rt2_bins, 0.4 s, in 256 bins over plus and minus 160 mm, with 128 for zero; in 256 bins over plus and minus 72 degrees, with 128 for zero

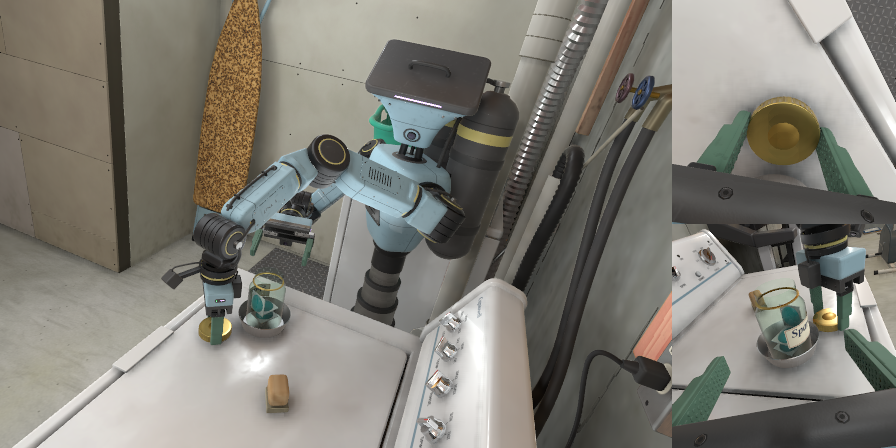R 402 238 1019, 31 92 -25, 95 -32 0, 110. L 540 380 933, 0 0 -100, 10 -99 0, 63. Camera 555 1052 1515, -29 -86 -43, -96 23 18

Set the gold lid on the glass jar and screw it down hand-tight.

0 128 131 128 128 128 128 0 128 128 131 128 128 128 132
